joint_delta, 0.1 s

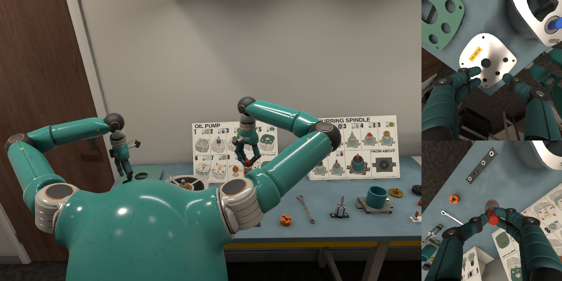R joints 98 81 -71 106 104 -94 -1, 445 -289 232, 0 -1 -100, 65 76 0, 9, tips 0 -13 144, 12 12 145, -12 14 146. L joints 96 72 -68 116 -79 92 -74, 415 204 205, 2 1 -100, -77 -63 -2, 38, tips 0 28 146, 12 -27 146, -12 -27 147. Torso joints 469. Base. Camera -506 -210 828, 89 6 -46, 4 -100 -6

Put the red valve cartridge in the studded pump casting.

R521453505540512500547491t500514494i500490496m500485494 L499500500500500499500501t500500500i500500500m500500500 B500500500
